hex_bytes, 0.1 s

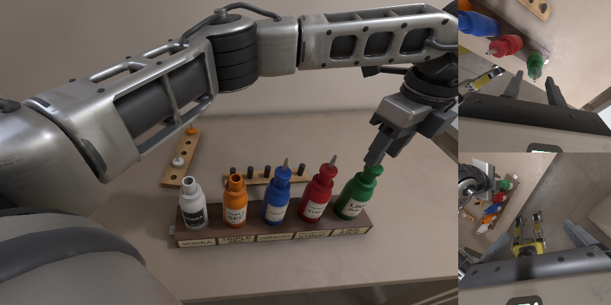R 323 4 93, 0 100 0, 81 0 -59, 110. L 281 289 285, 0 100 0, 91 0 42, 46. Base. Head 36 45. Camera 1307, 0 71 71, 100 0 0

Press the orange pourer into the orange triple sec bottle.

8008008008008008000008787C477C7FE8007F394A800800800800800
